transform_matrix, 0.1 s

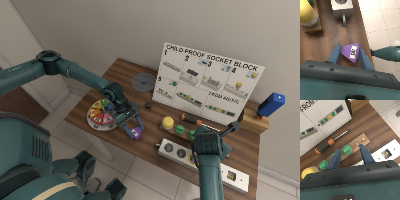R 519 -423 124, 58 -11 -81, -18 -98 1, 54. L 389 -137 46, -11 -57 -82, -98 20 0, 50. Base. Camera 202 -364 692, 45 35 -82, 60 -80 -1
right matrix: 0.797 -0.182 0.576 0.519 -0.143 -0.983 -0.114 -0.423 0.587 0.008 -0.809 0.124; gripper: 0.054
left matrix: -0.161 -0.980 -0.114 0.389 -0.800 0.198 -0.566 -0.137 0.577 0.000 -0.817 0.046; gripper: 0.050
base: 0.000 0.000 0.000

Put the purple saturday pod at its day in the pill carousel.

right matrix: 0.797 -0.182 0.576 0.518 -0.143 -0.983 -0.114 -0.423 0.587 0.009 -0.809 0.124
left matrix: 0.021 -1.000 0.015 0.398 -0.816 -0.026 -0.578 -0.123 0.578 0.000 -0.816 0.056; gripper: 0.048
